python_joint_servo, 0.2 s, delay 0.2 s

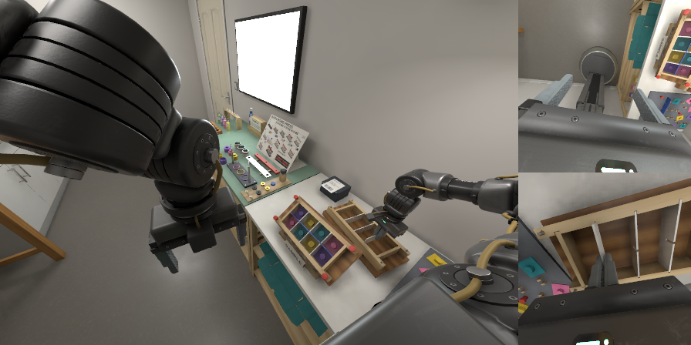R joints 48 89 -76 94 -62 -2 8, 308 -648 946, 0 0 -100, 100 -7 0, 2. L joints 137 -1 -95 120 -58 37 -140, 316 -20 1285, 0 0 -100, 0 -100 0, 110. Torso joints 876. Base. Camera 130 -36 1586, 73 -32 -60, -40 -91 0
right.servo_j([0.839, 1.553, -1.328, 1.634, -1.085, -0.043, 0.139])
right.gripper.move(0.002)
left.servo_j([2.390, -0.012, -1.657, 2.099, -1.010, 0.640, -2.448])
left.gripper.move(0.110)
torso.move(0.876)
base.move(0.000, 0.000, 0.000)

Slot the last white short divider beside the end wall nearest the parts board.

right.servo_j([0.822, 1.539, -1.340, 1.616, -1.056, -0.046, 0.133])
right.gripper.move(0.000)
